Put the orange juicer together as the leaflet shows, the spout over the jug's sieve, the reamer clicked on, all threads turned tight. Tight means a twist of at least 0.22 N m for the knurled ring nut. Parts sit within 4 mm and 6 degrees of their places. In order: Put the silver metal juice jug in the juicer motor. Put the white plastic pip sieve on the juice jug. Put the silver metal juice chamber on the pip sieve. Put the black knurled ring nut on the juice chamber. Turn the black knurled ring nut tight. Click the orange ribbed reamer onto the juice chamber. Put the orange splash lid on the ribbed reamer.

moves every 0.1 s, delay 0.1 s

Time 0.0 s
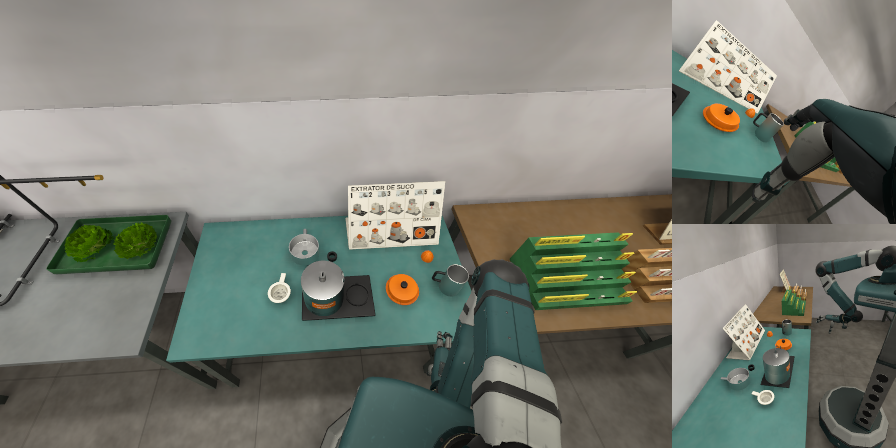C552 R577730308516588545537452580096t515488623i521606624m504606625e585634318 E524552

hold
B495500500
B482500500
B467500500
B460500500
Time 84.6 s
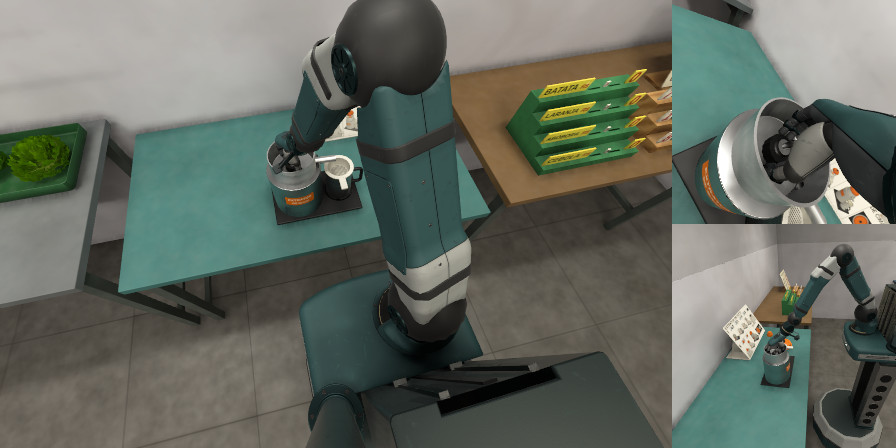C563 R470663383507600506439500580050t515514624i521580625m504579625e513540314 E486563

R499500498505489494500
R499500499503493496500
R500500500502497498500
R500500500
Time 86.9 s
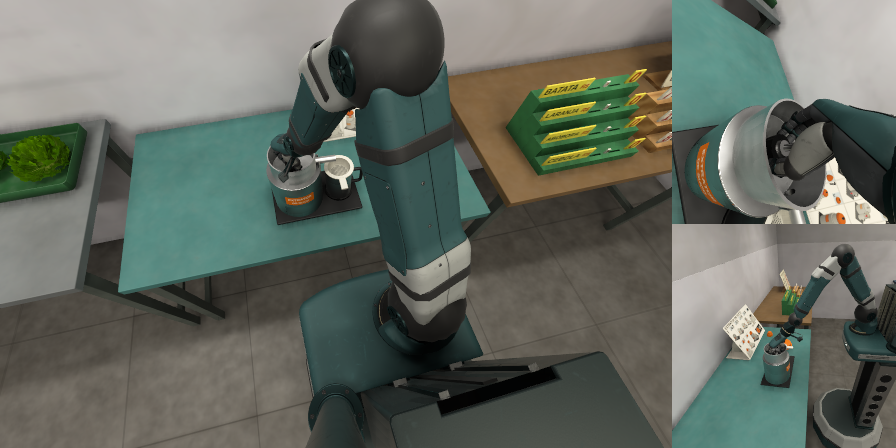C563 R470663383513598513430500571036t515521624i521572625m504572625e513540313 E486563

R501500501497507504500t502524493i499483495m501491497
R501500501496509505500t502523494i498484496
R501500501496510505500t503527492i498482495
R502500501496510506500t505530491i498481494m500489497
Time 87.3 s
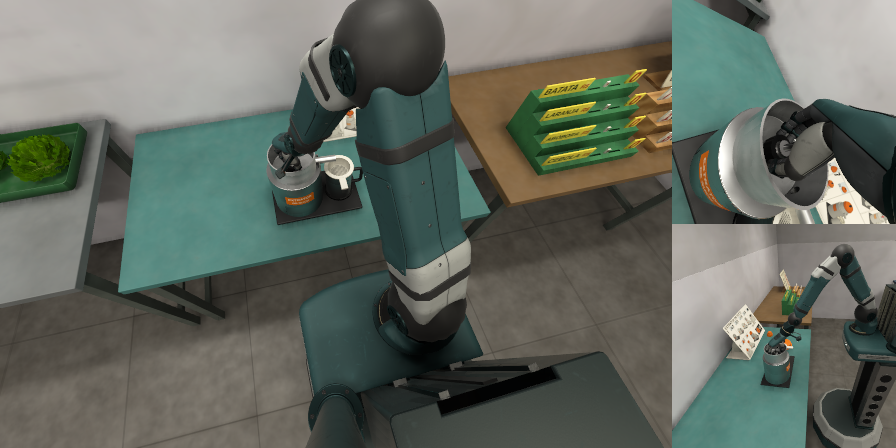C563 R470663383508599507438500579036t513521624i522571625m504572625e513540314 E486563

R502499502496510506500t507531490i498480494m500488497
R503499502496511506500t509531490
R503499502496511506500
R504499502497510506500t512531490
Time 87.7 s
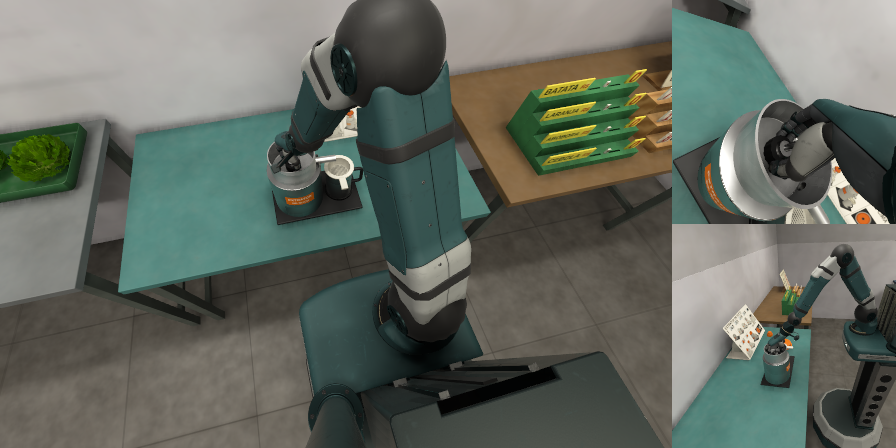C563 R470663383500600501450500587035t509522624i522570625m505573625e514540314 E486563

R504500502497509505500
R504500502498507504500t514531490
R505500502498506503500
hold
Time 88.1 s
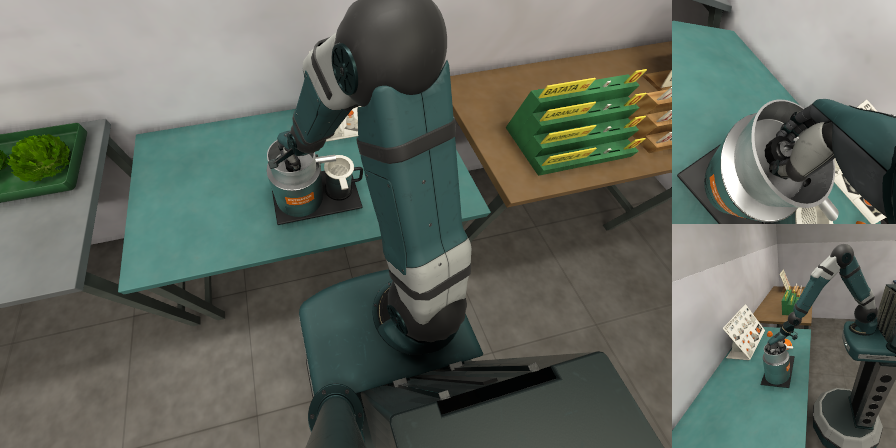C563 R470663383494600498459500591035t509522624i522569625m505573625e514540314 E486563

Rt515531490m499486496
hold
Rt516532489
hold
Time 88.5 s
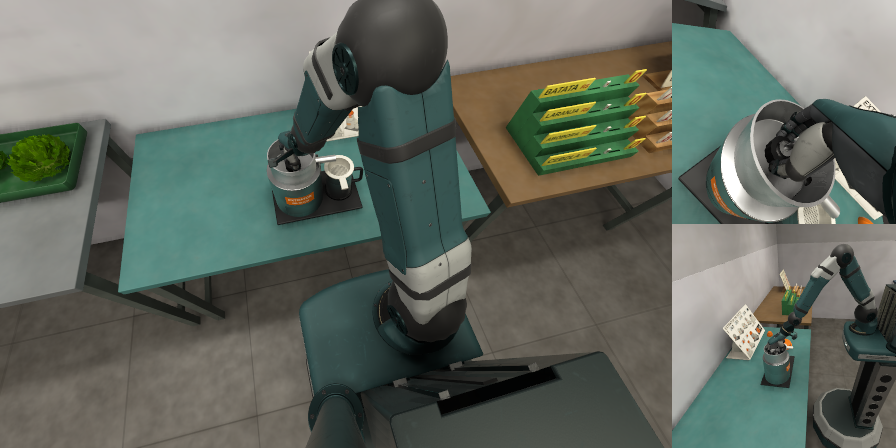C563 R470663383493600497460500592035t510522624i522569625m504573625e514540314 E486563

hold
R501500500500500500500
hold
hold
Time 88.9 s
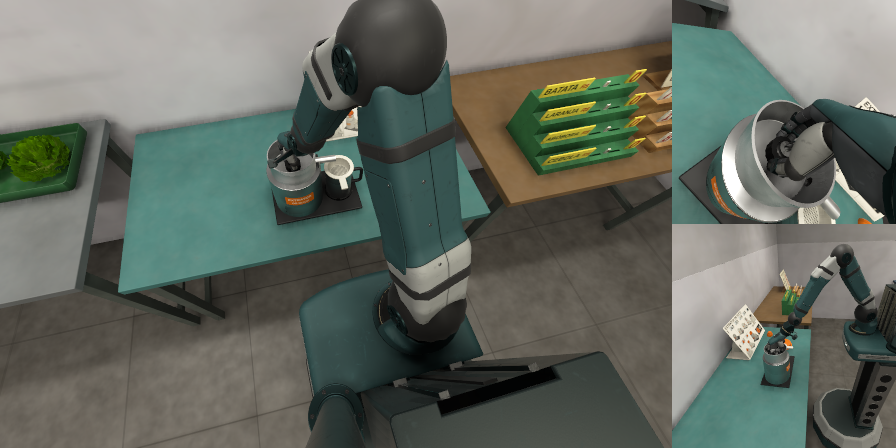C563 R469663383494600497459500591034t513522624i521570625m503573625e513540314 E486563

Rt513531489m501487496
R500500500500500500500
hold
hold
hold
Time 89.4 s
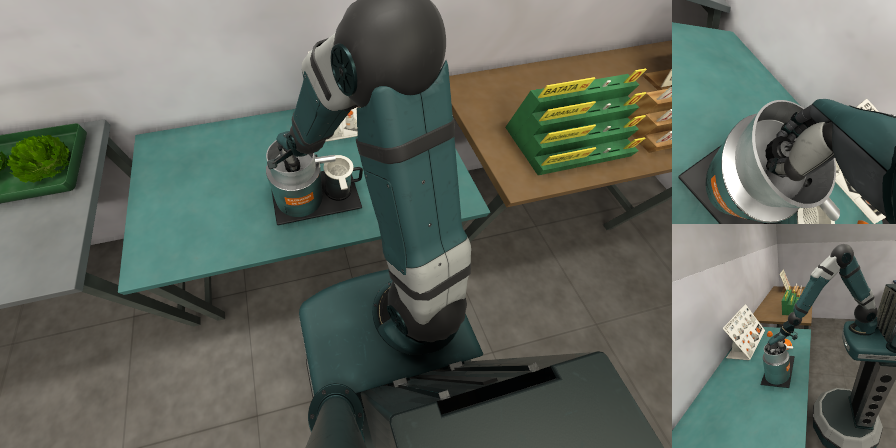C563 R469663383494600498458500591034t514522624i521570625m504573625e513540314 E486563

Rt510522494i499487497m500491498
Rt503507499i500496499m500497499
Rt500499500i500501500m500501500
Rt500497500i500503500m500503500
Rt501494500i500506500m500505500
Rt501492500i500509500m501508500
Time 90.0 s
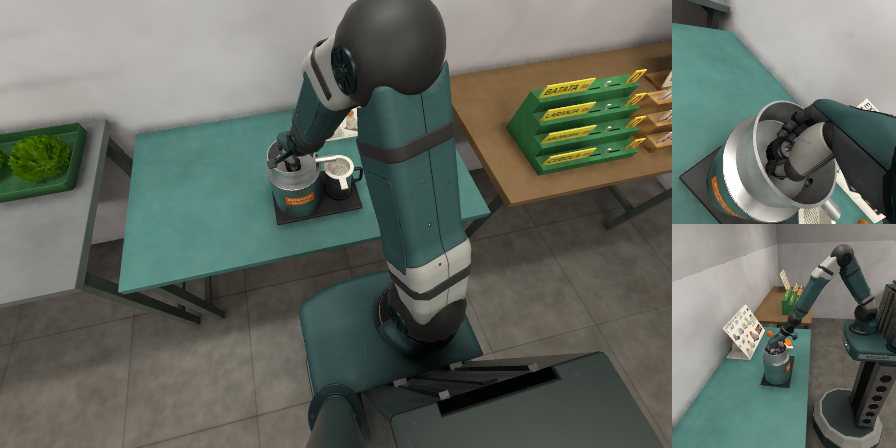C563 R469663383494600497458500591041t514519624i521573625m503577625e513540314 E486563

Rt501494500i500507500m501505500
Rt501498500i500503500m501500500
hold
hold
R504492501499502501500i500501500
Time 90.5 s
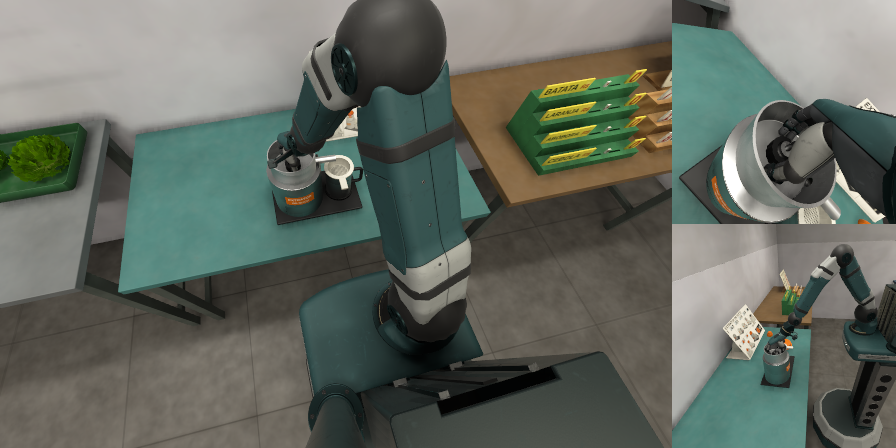C563 R469663383494600497459500591051t515514624i521579625m504580625e513540314 E486563

R505483502499503501500
R504474502m500501500
R502470501
R500473500
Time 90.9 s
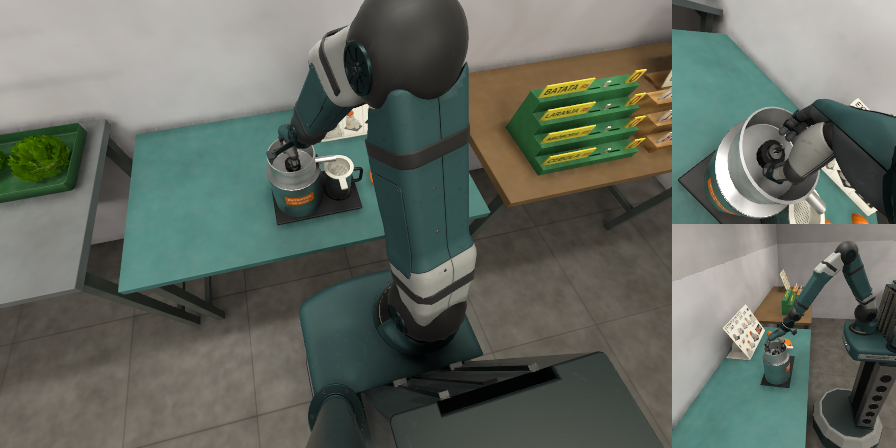C563 R470654383493600497461500592051t515514624i521580625m505580625e517536308 E486563

R499481500
R499491500
R500498500
hold
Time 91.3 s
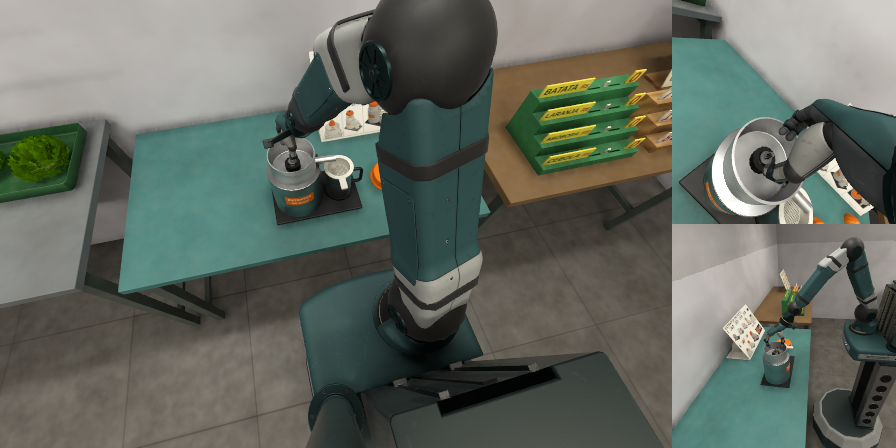C563 R470649383493600497461500592051t515514624i521580625m504580625e519535305 E486563

hold
R506493503501501500500t500488500i500512500m500512500
R514487508501503500500t500482500i500518500m500518500
R527485516502506501500
R538489524504509501500
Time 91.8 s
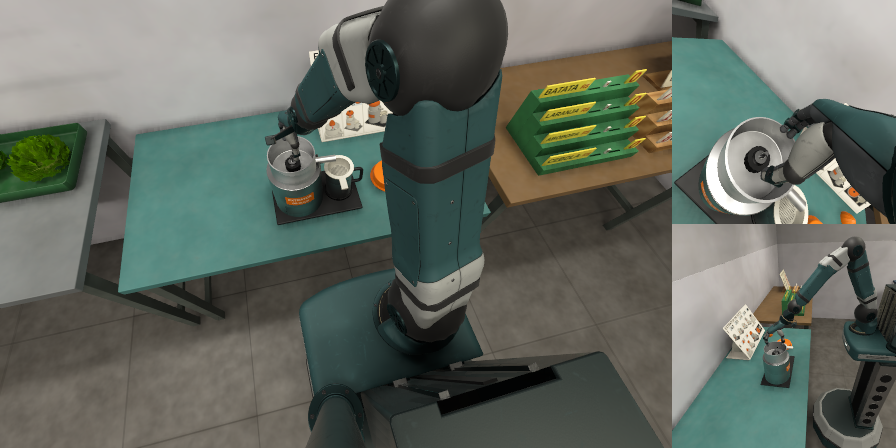C563 R474645386493600498464499593077t515501624i521594626m504593625e522533303 E486563

R548493530507511502500
R553496532509512502500
R556499533511512502500
R557501533513512501500
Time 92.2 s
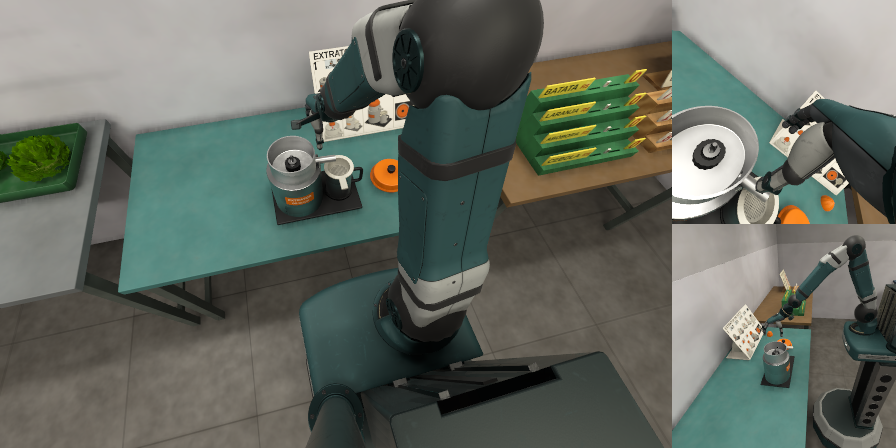C563 R493642398490599510480488597087t515496624i521598625m504598625e527533306 E486563

R557502533513512501500
R558504533512511500500
R558506534510511499500
R557508534507510499500
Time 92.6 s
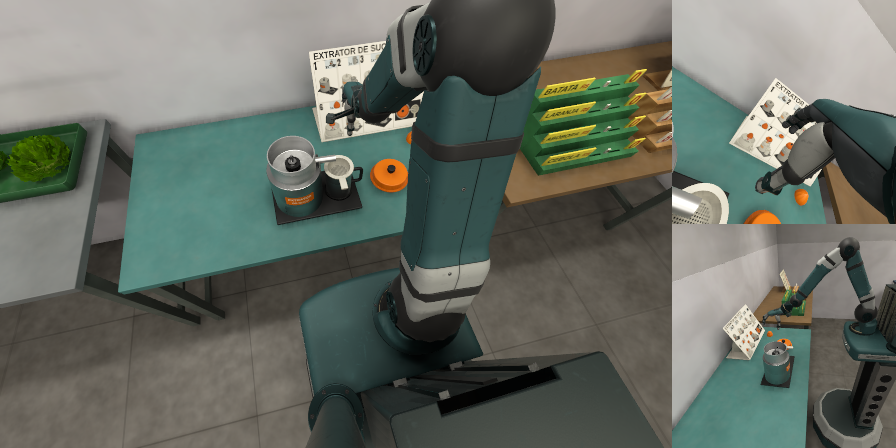C563 R516643412492596528496472596087t515496624i521598625m504598625e532536313 E486563

R556510535504510498500
R556512534501509498500
R555515534498509498500
R554518534495508499500
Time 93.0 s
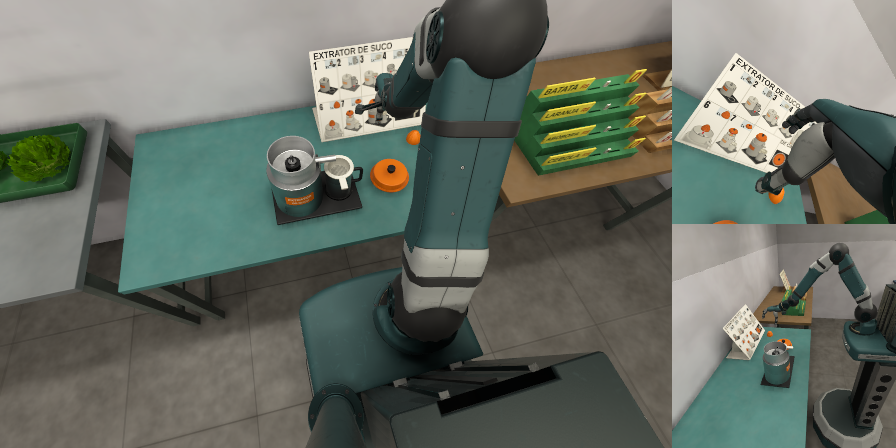C563 R539648427498595532509468594087t515496624i521598625m504598625e539543325 E486563

R553522534492508499500
R552527533489507500500
R549533531488506500500
R545540529488505501500
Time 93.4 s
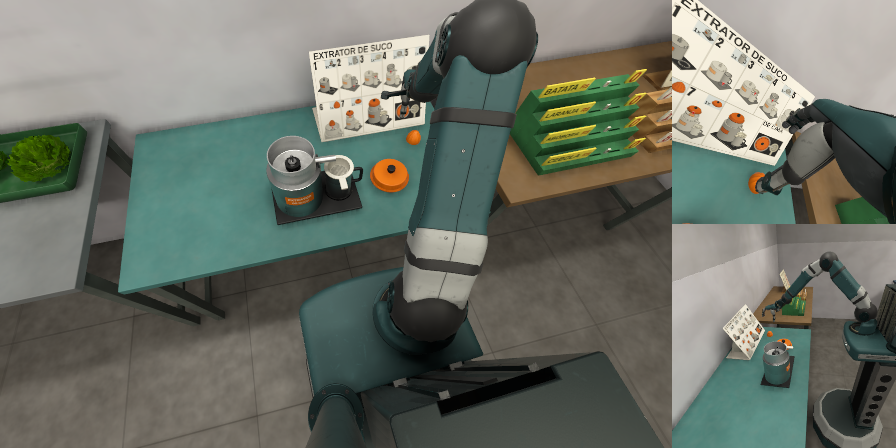C563 R560658440501598519519481596087t515496624i521598625m504598625e547557338 E486563

R538547525489504501500
R530552520490503501500
R521552513493502501500
R513549507496501500500
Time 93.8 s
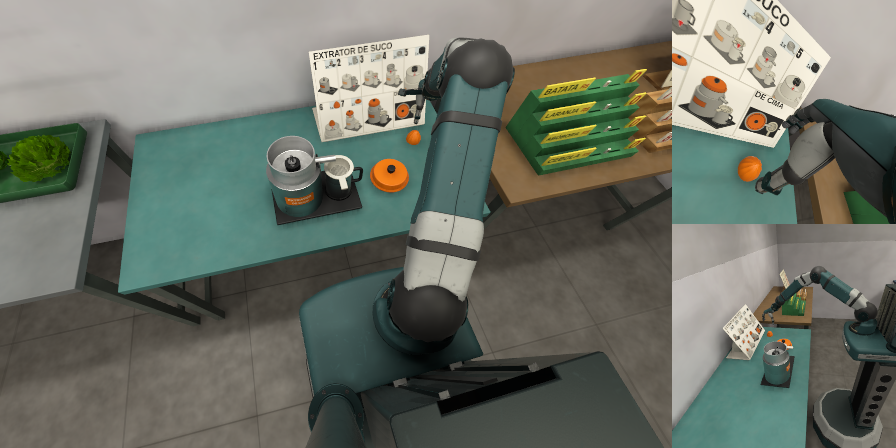C563 R574678449500600503524498597087t515496624i521598625m504598625e554578350 E486563

R507538503
R503525501
R501512500500500500500
hold
